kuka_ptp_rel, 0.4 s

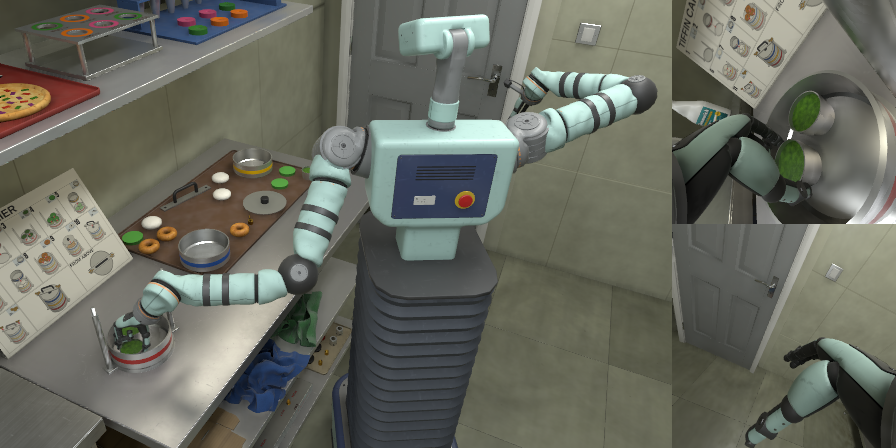R joints 103 103 -105 123 -133 63 -98, 456 -384 1169, 22 27 -94, 77 -63 0, 81, tips 13 -10 103, 18 89 104, 3 90 105. L joints -43 18 81 76 64 -62 -5, -228 723 900, -19 6 -98, -26 -96 -1, 33, tips 13 -8 104, 13 -69 106, 6 -38 52. Torso joints 359. Base. Camera -1141 365 1884, 81 -9 -57, -9 -100 4

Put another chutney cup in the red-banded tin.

R: PTP_REL {A1 -0.03, A2 0.01, A3 -0.02, A4 -0.06, A5 0.05, A6 -0.08, A7 -0.03}
L: PTP_REL {A1 0.00, A2 -0.04, A3 0.01, A4 -0.06, A5 0.02, A6 0.10, A7 -0.13}
L: GRIP(38.9)
L: SET_thumb({thumb_x -0.2, thumb_y 7.9, thumb_z 0.1})
L: SET_index({index_x -0.3, index_y -7.4, index_z 0.1})
